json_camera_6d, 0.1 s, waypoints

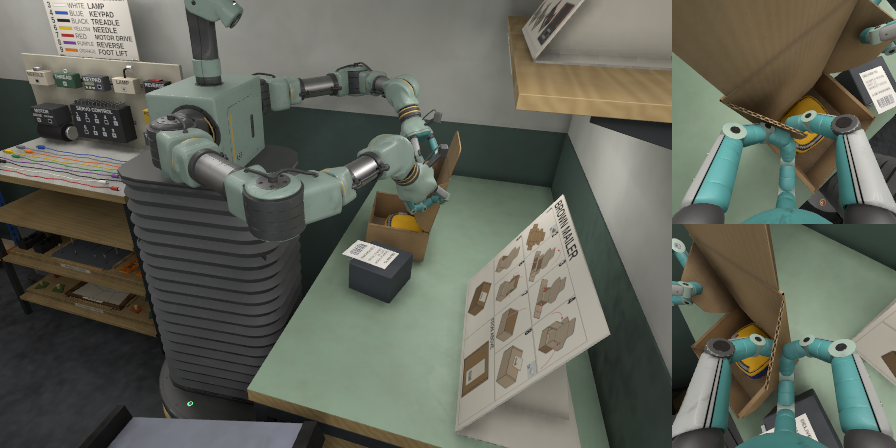R 230 -56 1034, 53 33 78, 9 89 -44, 1, tips 0 -11 133, 7 4 132, -3 5 132. L 249 -146 1184, 27 96 -13, -44 0 -90, 7, tips 0 10 134, -6 -4 127, -17 -4 126. Base. Camera 645, 1 -87 -49
{"right": {"position": [0.230, -0.056, 1.034], "rotation": [0.845, -0.306, -0.438, 0.094, 0.892, -0.443], "gripper": 0.001, "thumb": [0.000, -0.011, 0.133], "index": [0.007, 0.004, 0.132], "middle": [-0.003, 0.005, 0.132]}, "left": {"position": [0.249, -0.146, 1.184], "rotation": [0.856, -0.294, -0.426, -0.444, 0.004, -0.896], "gripper": 0.007, "thumb": [0.000, 0.010, 0.134], "index": [-0.006, -0.004, 0.127], "middle": [-0.017, -0.004, 0.126]}, "base": [0.000, 0.000, 0.000]}

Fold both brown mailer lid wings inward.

{"right": {"position": [0.233, -0.052, 1.038], "rotation": [0.812, -0.350, -0.468, 0.126, 0.887, -0.445], "gripper": 0.015, "thumb": [0.000, 0.009, 0.114], "index": [-0.016, -0.010, 0.107], "middle": [0.017, -0.011, 0.108]}, "left": {"position": [0.253, -0.139, 1.184], "rotation": [0.820, -0.343, -0.458, -0.481, 0.018, -0.876], "gripper": 0.005, "thumb": [0.000, -0.009, 0.116], "index": [-0.020, 0.011, 0.107], "middle": [0.001, 0.000, 0.116]}, "base": [0.000, 0.001, -0.001]}
